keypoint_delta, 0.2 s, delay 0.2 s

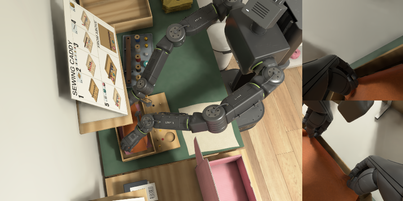R -219 1421 473, -37 90 -23, -76 -44 -49, 0, tips 13 37 102, 17 50 105, 3 49 105, -10 45 102, -24 47 91. L -182 1422 313, -25 95 -20, 75 32 59, 0, tips 13 -37 102, 17 -49 104, 3 -50 105, -11 -46 102, -24 -48 92. Base. Camera 1458, -4 93 36, 100 4 0

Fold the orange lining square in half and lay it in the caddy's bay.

R499504500492498498492496498t500505498i500496499m500499499r500500500l500500500 L499504497496499504488495502t501496499i501503499m500501500r500500500l500500500 B500500500
